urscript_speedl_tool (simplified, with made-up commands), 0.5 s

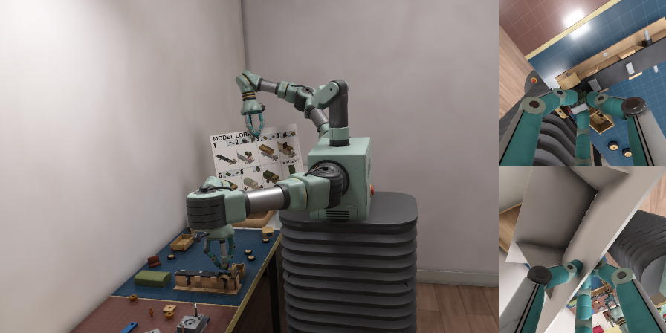R 1 311 1957, 10 97 -24, 38 -26 -89, 0, tips 0 -8 146, 5 5 146, -5 5 146. L -133 611 1302, 0 100 0, -96 0 26, 16, tips 0 14 145, 14 -7 146, -15 -8 146. Base. Camera 704, -2 23 97, 100 8 0

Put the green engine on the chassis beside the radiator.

right: speedl(in_tool([-0.001, 0.000, 0.000, 0.00, 0.00, 0.00]), a=5)
right: rq_move(206)
right: set_thumb([0.000, 0.000, 0.000])
right: set_index([0.000, 0.000, 0.000])
right: set_middle([0.000, 0.000, 0.000])
left: speedl(in_tool([0.001, -0.002, 0.006, 0.00, 0.01, 0.01]), a=5)
left: rq_move(253)
left: set_thumb([0.000, 0.000, 0.000])
left: set_index([0.000, 0.000, 0.000])
left: set_middle([0.000, 0.000, 0.000])
set_base([0.000, 0.000, 0.000])
